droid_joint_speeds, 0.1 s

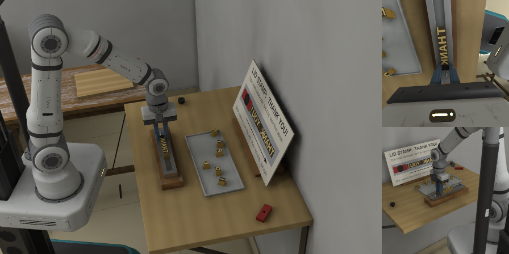R joints -28 7 129 0 44 -80, 387 176 64, 0 0 -100, -95 -32 0, 17. Torso joints 413. Camera 725 -1154 1242, -13 75 -64, 99 13 -5

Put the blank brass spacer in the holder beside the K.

[0.08, -0.02, 0.02, 0.02, -0.01, -0.09, 0.74, 0.000]
